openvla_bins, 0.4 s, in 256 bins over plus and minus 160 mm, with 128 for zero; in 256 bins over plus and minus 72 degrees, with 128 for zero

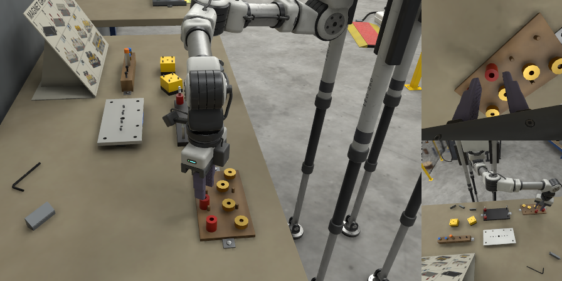R -13 95 804, -2 81 58, 40 -53 75, 32. Base. Camera 608, 2 -81 -58

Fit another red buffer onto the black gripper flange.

128 144 140 128 128 128 75 128 128 128
